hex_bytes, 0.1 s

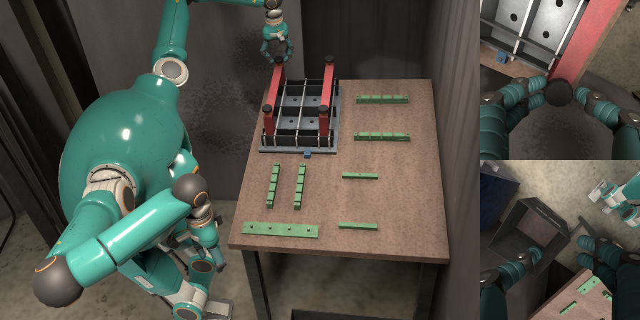R -211 1008 722, 0 100 0, -53 0 85, 39, tips 0 -29 146, 12 27 147, -12 27 147. L -20 1096 1631, 0 100 0, -97 0 -23, 33, tips 0 26 145, 12 -23 146, -12 -25 146. Base. Camera 1267, -10 69 71, 99 14 0

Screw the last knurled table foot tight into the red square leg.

800800800800800800AFE8008008008008008008008008008068017FD8018035B1B85800800800800800800800800800800800800
